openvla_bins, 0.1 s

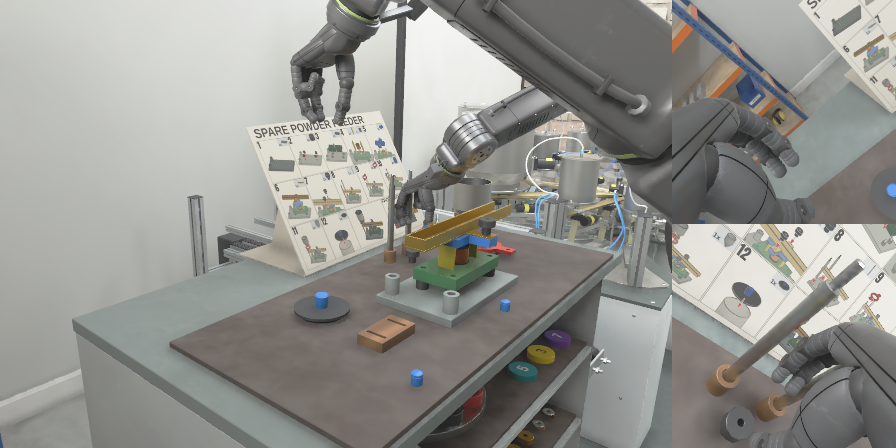R 151 0 1075, -3 94 33, -63 -28 73, 38, tips 13 14 105, 20 65 105, 5 64 105, -9 34 55, -18 33 50. L -11 -142 737, 0 96 29, 75 19 -64, 25, tips 13 -21 105, 20 -58 105, 5 -58 105, -8 -34 56, -18 -33 50. Base. Camera 397, 0 -96 -29

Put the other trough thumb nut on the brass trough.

128 128 128 128 128 128 122 128 128 128 128 128 128 128 128 128 128 128 128 128 128 128 128 128 128 128 128 128 79 128 128 128 128 128 128 128 128 128 128 128 128 128 128 128 128 128 128
